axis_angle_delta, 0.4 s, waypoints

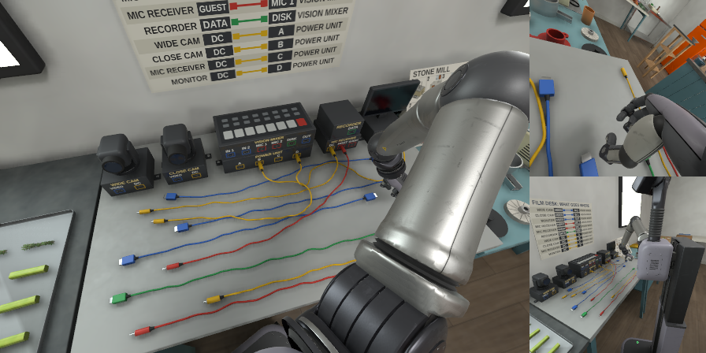R 216 -575 54, 14 -17 -98, -95 -30 -9, 13, tips 14 21 90, 14 58 92, 5 36 62, -8 34 55. Base. Head -35 52. Camera 112 -46 631, 50 -35 -79, -57 -82 0

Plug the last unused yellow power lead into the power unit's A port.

position: -13.5 -6.6 0.1; rotation: -0.03 0.13 -0.99 28.9; gripper: 1.4; thumb: 0.0 0.0 0.0; index: -0.1 0.0 0.0; middle: 0.0 0.0 0.0; ring: 0.0 0.0 -0.1
base: 0.0 0.0 0.0
head: 0.1 0.0
